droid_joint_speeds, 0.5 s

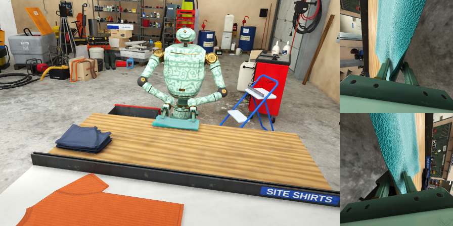R joints 58 23 -111 96 17 -99 53, 487 -108 818, 87 -9 -49, 49 0 87, 35. L joints 31 28 -74 97 -6 -85 23, 489 143 819, 87 13 -48, -48 0 -88, 35. Torso joints 374. Base. Camera 2324 222 1697, -91 -14 -40, -16 99 3

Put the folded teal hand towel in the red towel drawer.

[0.00, 0.02, 0.02, 0.05, 0.02, -0.03, -0.02, 0.76, -0.01, 0.01, 0.02, 0.05, 0.01, -0.03, -0.01, 0.76, 0.000, 0.000, 0.000, 0.000]
